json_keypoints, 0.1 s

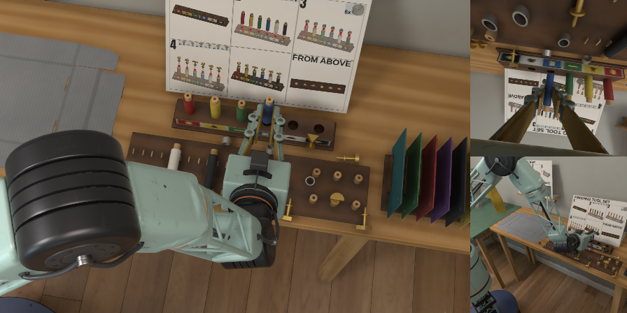R 735 -559 104, 89 15 -43, -16 99 0, 20. Base. Camera 216 -661 1278, 33 11 -94, 31 -95 0
{"arm": {"points": [627.8, -576.7, 155.9, 738.0, -579.1, 104.4, 731.6, -539.2, 104.5]}, "base": [0.0, 0.0, 0.000]}

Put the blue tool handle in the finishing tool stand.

{"arm": {"points": [628.1, -577.5, 152.9, 736.7, -570.0, 101.4, 733.5, -550.2, 101.5]}}
